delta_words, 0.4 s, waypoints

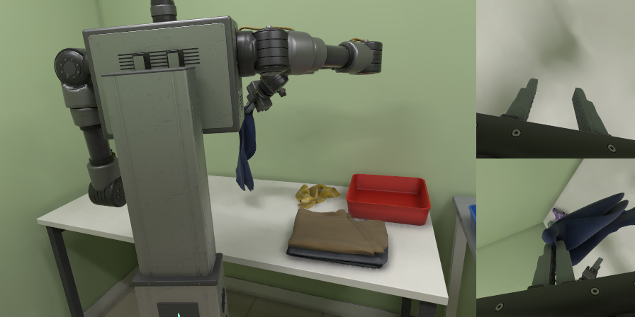R 22 209 1323, -48 57 67, 33 82 -47, 4. L -323 504 1293, 2 98 21, 96 -8 25, 50. Base. Camera 636, -2 30 95, 100 8 0

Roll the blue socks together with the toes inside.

R left 1 tipaway 0 close 2 L right 0 tipaway 0 B499500401
